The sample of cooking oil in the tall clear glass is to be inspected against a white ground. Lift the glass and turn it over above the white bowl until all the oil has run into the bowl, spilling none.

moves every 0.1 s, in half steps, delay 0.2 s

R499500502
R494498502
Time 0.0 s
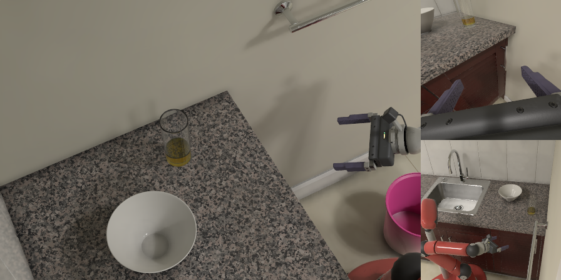C557 R560850466410539519516489598110e651845378

R485492500
R468484499498498501500
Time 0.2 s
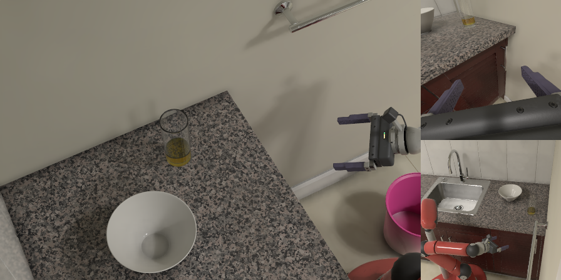C557 R560850466410538519516489598110e651845378

R449474499498496501500
R430466498496496501500
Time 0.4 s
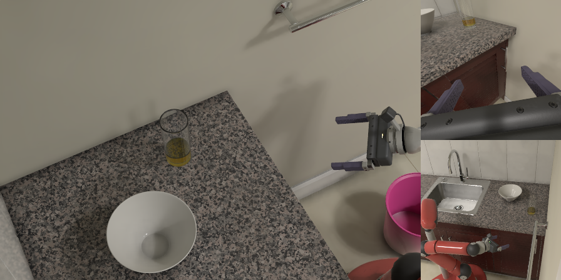C557 R558849466410538519516489598110e650844379

R415462495497494503500
R406460493497494503500
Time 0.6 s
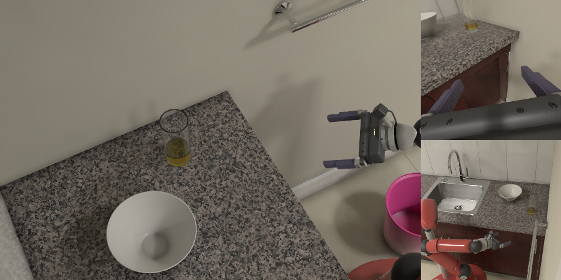C557 R554847466409538518515490598110e648842381

R404460494495494504500
R402464494495492504500
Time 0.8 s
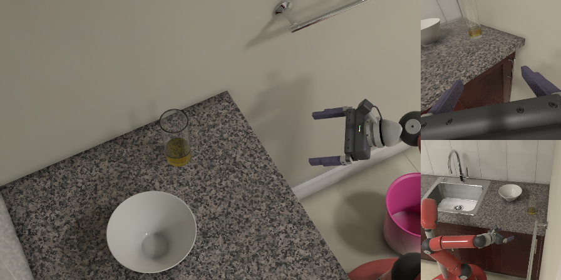C557 R542842465409538515513492599110e644840385

R402466494495492506500
R402470494495492506500
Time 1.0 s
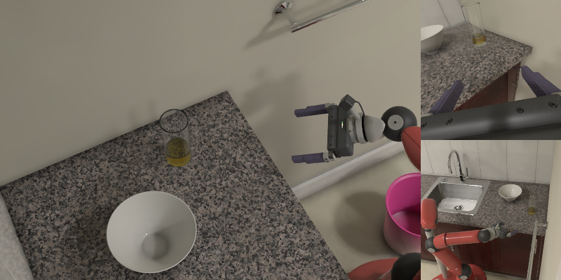C557 R535838464408538513511493599110e640837389

R401472492495492506500
R401476492495492504500
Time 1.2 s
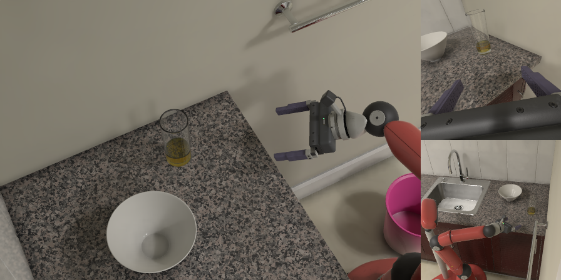C557 R521834463407536509508495600110e634834395

R402482494497492503500
R413490495497492505500
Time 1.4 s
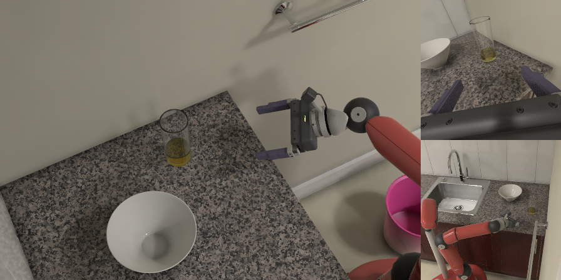C557 R511831462406535505504497600110e628832400

R428494497497494505500
R449498499497496503500
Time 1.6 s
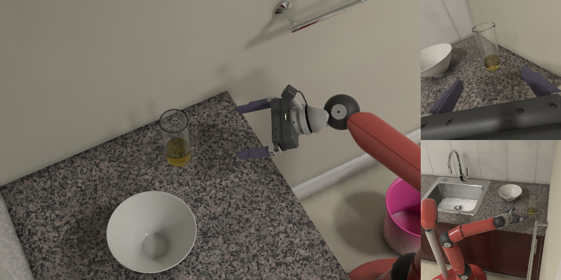C557 R502830462406535503502498600110e622830405

R466500500
R485500500
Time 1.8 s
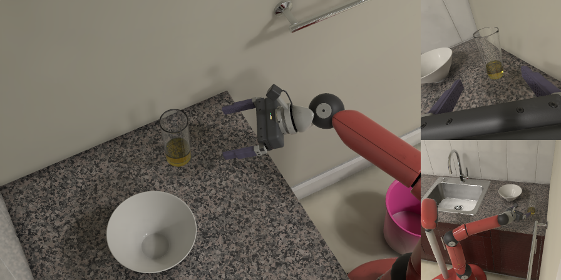C557 R493829461406533500499500600110e617830409

hold
R502498501
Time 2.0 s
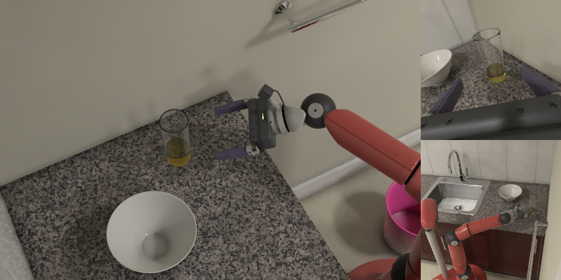C557 R489830461406533499499500600110e614830412

hold
hold
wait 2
